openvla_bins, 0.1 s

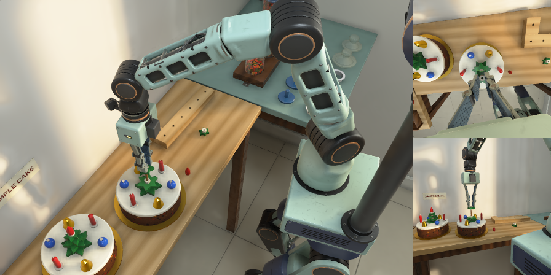R -163 65 1059, -1 66 75, 34 -71 62, 15. Camera 1018, 1 -66 -75

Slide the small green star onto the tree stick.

128 129 129 128 128 128 21
